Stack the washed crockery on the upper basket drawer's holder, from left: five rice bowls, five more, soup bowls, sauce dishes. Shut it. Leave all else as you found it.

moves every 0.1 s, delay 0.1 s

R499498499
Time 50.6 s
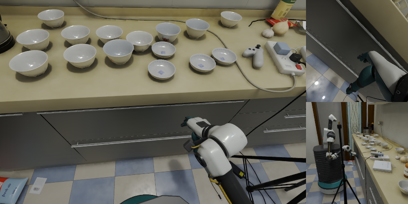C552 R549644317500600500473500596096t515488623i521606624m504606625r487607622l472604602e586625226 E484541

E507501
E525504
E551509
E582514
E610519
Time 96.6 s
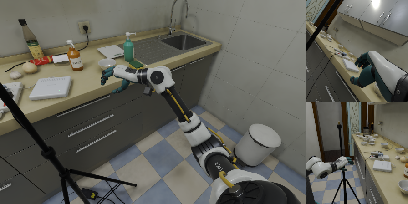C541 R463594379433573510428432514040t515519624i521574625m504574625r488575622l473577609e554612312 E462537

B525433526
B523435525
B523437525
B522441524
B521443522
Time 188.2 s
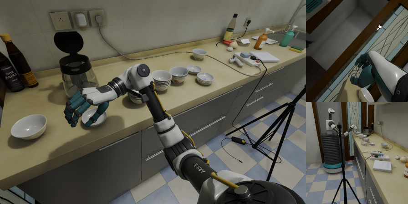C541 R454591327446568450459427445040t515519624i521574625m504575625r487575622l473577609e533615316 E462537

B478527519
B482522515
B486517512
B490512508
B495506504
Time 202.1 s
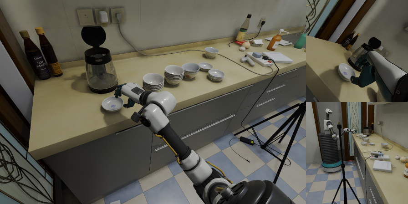C541 R475610375453580538438439550036t515521624i521573625m504572625r487573622l473574609e557628295 E462537

hold
hold
R497508499t500504500i500495500m500496500r500494500l500495500
R494517501
R493523502t500504500i500495500m500496500r500494500l500495500
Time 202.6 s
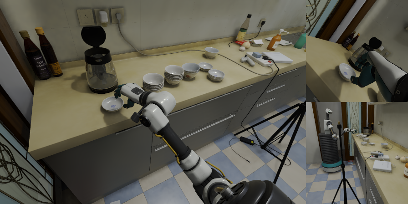C541 R474611376453580538438440550035t515522624i521572625m504571625r487572622l473574609e557629294 E462537

R493522502t500504500i500495500m500496500r500494500l500495500
R494520501t500504500i500495500m500496500r500494500l500495500
R495517501t500504500i500495500m500496500r500494500l500495500
R496512500500499500500t500504500i500494500m500496500r500494500l500495500
R497508500t500504500i500495500m500496500r500494500l500495500
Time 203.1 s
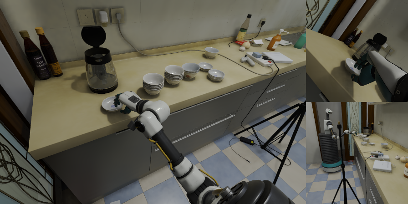C541 R471623377453580538438440550020t515528624i521563626m504564625r487561622l472564609e551632289 E462537

R498503499t500504500i500494500m500496500r500494500l500495500
Rt500504500i500494500m500496500r500499500l500495500
Rt499504500i500494500m500496500l500495500
R500499499t499504500i500494499m500496500l500495500
Rt500505500i500498499m500496500l500496500
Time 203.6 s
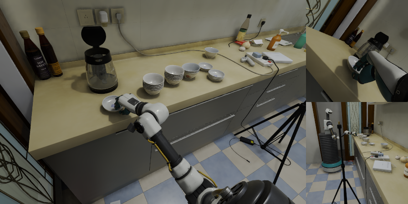C541 R470625377452580537437440549008t515534624i521555626m504558625r487556622l472557609e551633288 E462537

Rt500505500m500496500
Rt500501500i500501500m500496500
Rt500501500i500499500m500501500r501498499l500497500
Rt501515495i499491497m500498499r501497499
R500498499t504529486i499483492m501494496r501495498
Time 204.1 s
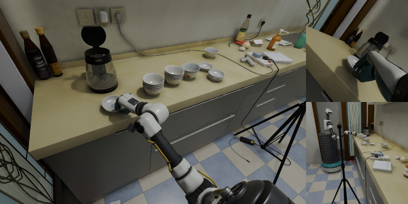C541 R470625377452580537437440549001t515538625i521554626m504554625r487557622l472552609e551633288 E462537

R500493499t505537479i498478489m501490495r500495498
R500488499r500494498
R499480499i496477488
R499473499i496476488m500490495r501495498
R495464499502496500500t503533481i497475487r501495498
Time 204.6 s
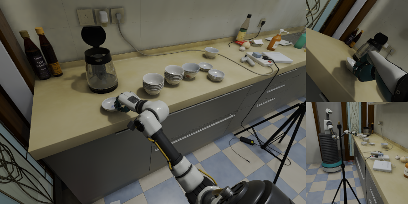C541 R470622378453580537437440549000t517542623i522554626m505553625r487555621l472551609e551632290 E462537

R491458499504492501500
R487451498507488502500
R485448496509485502500
R486448494510484502500
R489453492509485502500t503532482i498474486m501490494r500498499
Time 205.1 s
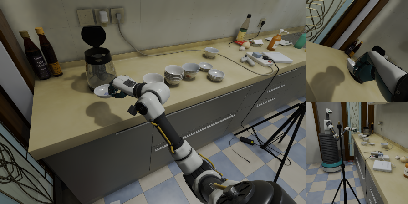C541 R465600377446576536432435533000t516543623i521555626m503553625r488553621l472551609e550625302 E462537

R494470494506490501500
R498487496
R499497498
R499498498500500501500
hold
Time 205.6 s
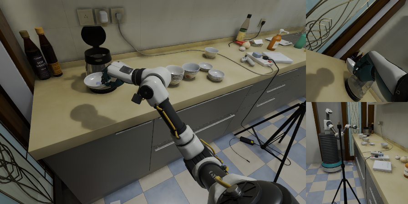C541 R462587375440572534429432517000t516542623i521555626m502553625r487553621l472551609e550619310 E462537

hold
hold
R500498499 B502496498
Rt502532482i498474486m503489493r501498500 B504490495
B507482491
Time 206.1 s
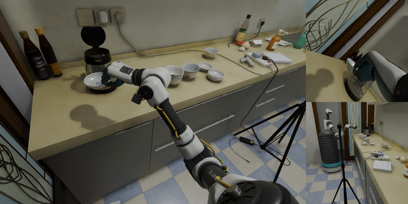C541 R462587376439572534429432517000t516542623i521555626m503553625r487553621l472551609e550619311 E462537

B510475488
Rm498490494r500497499 B513468484
B516461481
B518455477
B520449475
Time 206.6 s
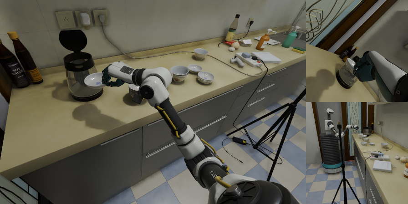C541 R463587376439572534429432517000t516542623i521555626m503553625r487553621l472551609e551619311 E462537

Ri498473486m502489494 B521445473
B523441471
B525437468
Rt502531483m502488493 B526434467
B526433467
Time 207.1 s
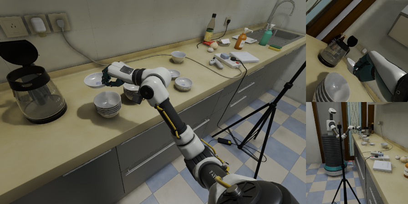C541 R463587376439572534429432517000t516542623i521554626m502553625r487553621l472551609e548619308 E462537

B526432466
B526431465
B526432467
B526433467
B524436468
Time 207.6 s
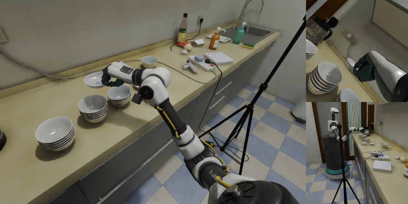C541 R462587375439572534429432517000t515542623i521554626m501552624r487553621l472551609e548619307 E462537

B523439470
B523443472
Rt501532482i498473485m504488492 B520449474
B518453476
B516459480
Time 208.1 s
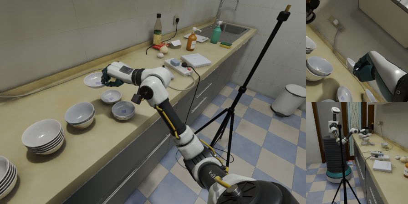C541 R462588375439572534429432518000t515542623i521554626m502552624r487553621l472551609e548619307 E462537

B514466483
Rt501532483m501489493 B511473487
B508480490
B505488494
Rm504487493r500499500
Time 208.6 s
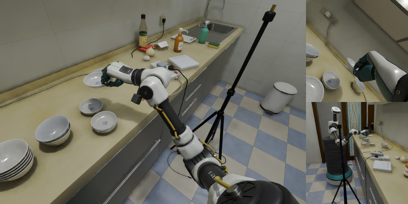C541 R462588375439572534429432518000t515541623i521554626m501552624r487552621l472551609e549619309 E462537

hold
hold
hold
hold
R495509504499495499500
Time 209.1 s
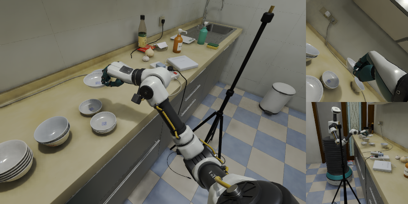C541 R462587375439572534429432517000t515541623i521554626m501552624r487553622l472551609e550619310 E462537

R489519506499490498500
R484525507499487498500
R483524505499486499500
R483523503499485501500
R485519501500486503500t501532483m504487491r500498500
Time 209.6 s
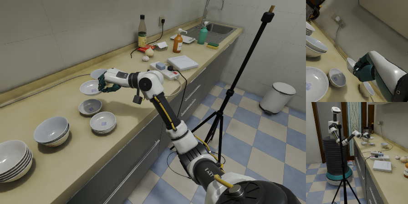C541 R454600378435574518425433503000t515541623i521554626m501552624r487553622l472551609e544617313 E462537

R487514500500489504500
R489509500500492504500
R492505500501495503500
R496502499i498473485r501497499
hold
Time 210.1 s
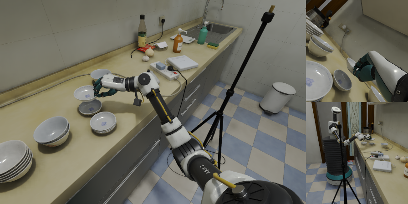C541 R449606379429570510429430493000t515541623i521553625m501552624r487552622l472551609e540616315 E462537

hold
R500511498499500499500
R500523497499500498500
R499528497498501497500
R499522497
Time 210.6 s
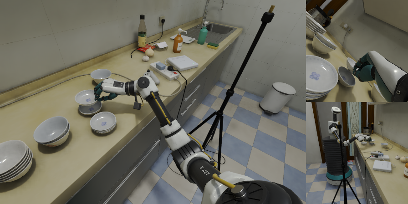C541 R449614378431572509427431494000t515541624i521553625m501552624r487552622l472551609e539618313 E462537

R499516497499500499500
R500512497500500499500
R500505498500500499500
hold
R500498499
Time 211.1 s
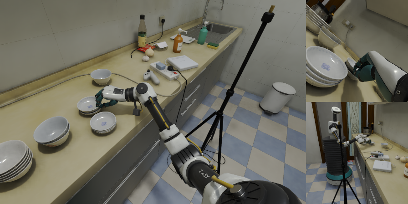C541 R449620378432573508426433495000t515541624i521553625m501552624r487552622l472551609e539619311 E462537

hold
Rt500525488i498479489m503489493r500498499
Rt499509497i499493497m501496498r500499500
Rt500499500i500501500m500501500r500501500l500501500
Rt500497500i500504500m500503500r500504500l500504500
Rt500496500i500505500m499505500r500505500l500505500
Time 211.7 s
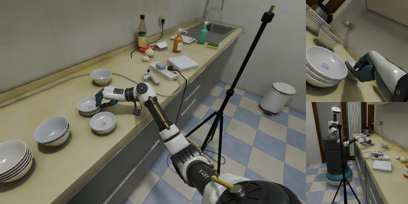C541 R449620378432573508426433495000t515539624i521555626m501553625r487552622l472551609e539619311 E462537

Rt500483500i500515500m500519501r499517500l500518500
Rt500478499i500519499r500520501l500522500
Rt500485500i500514500r499515500
Rt500494500m503506500r501508499l501510499
hold
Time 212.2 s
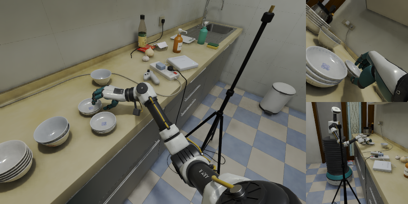C541 R449620378432573508426433495040t515518624i521574625m501572625r486573622l472575609e539619311 E462537

Rt500501500m502502500
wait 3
R500497498
R503494498
R507491498
R510485498
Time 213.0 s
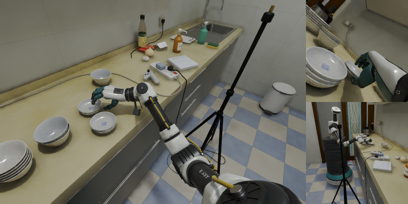C541 R450619378432573508426433495040t515519624i521575626m504574625r487575621l473577609e540619311 E462537

R511479497
R510469497
R507463499500501500500
R502467510499505499500
R497478522497510499500
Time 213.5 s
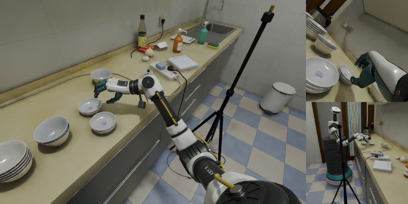C541 R455607377432573509426433495040t515519624i521575626m504574625r487575621l473577609e545616314 E462537

R495489530496515499500
R495495533496517499500
R496497534496518499500
R496497534497518499500
R497498533497519499500
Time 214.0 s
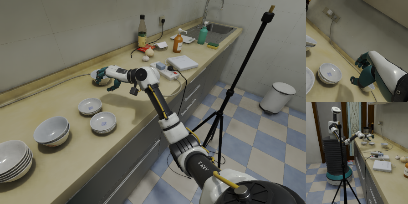C541 R453602393437576520427435519040t515519624i521575626m504574625r487575621l473577609e536613317 E462537

R496499532497519499500
R495499530498519499500
R494498529499519499500
R493497527500519499500
R491497525500518499500
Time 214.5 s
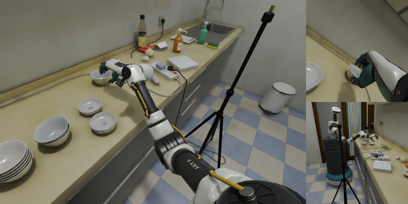C541 R451601413449578536438437547040t515519624i521575626m504574625r487575621l473577609e520609318 E462537

R488499520501515499500
R487501515502512499500
R490501509502507499500
R495499503502504499500
R499498500
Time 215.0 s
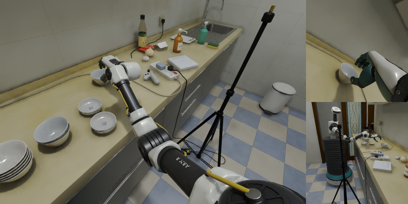C541 R447602422458578546448438558040t515519624i521575626m504574625r487575621l473577609e511606317 E462537

hold
hold
hold
R497508501t500505501i500494500m500495500r500495500l500494500
R495517504
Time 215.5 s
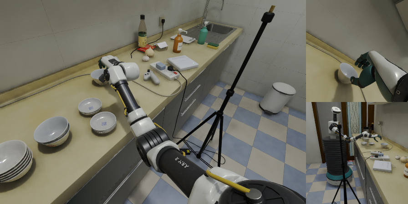C541 R447602422459578547448437558040t515519624i521575626m504574625r487575621l473577609e510606317 E462537

R494523505500500501500t500505500i500494500m500495500r500495500l500494500
R494521505t500506500i500494500m500495500r500495500l500495500
R495519504t500506500i500494500m500495500r500495500l500495500
R496515504t500505500i500493500m500495500r500495500l500495500
R497512503t500505500i500493500m500495500r500495500l500496500
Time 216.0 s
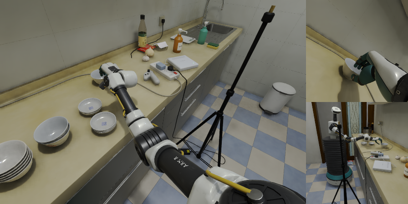C541 R444615426458578547449437558020t515529625i521563626m504565625r487566621l473567609e508604317 E462537

R498508501t500505500i500493500m500495500r500495500l500496500
R499503499t500505500i500493500m500495500r500495500l500496500
Rt500506500i500493500m500495500r500495500l500496500
Rt500506500i500498499m500495500r500495500l500496500
Rt500506500m500494500r500495500l500496500
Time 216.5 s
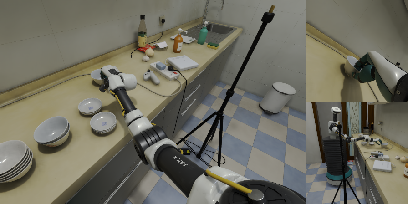C541 R443617427458578547449437558006t515535625i521555627m504558626r487559621l472561609e508603317 E462537

Rt500506500m500494500r500495500l500496500
Rt500502499i500497499m500499499r500499500l500493500
Rt501516493i499488496m501498497r501497499l500493500
Rt503530485i499481492m501494496r501496498
Rt505538478i498477489m501491495r501494498
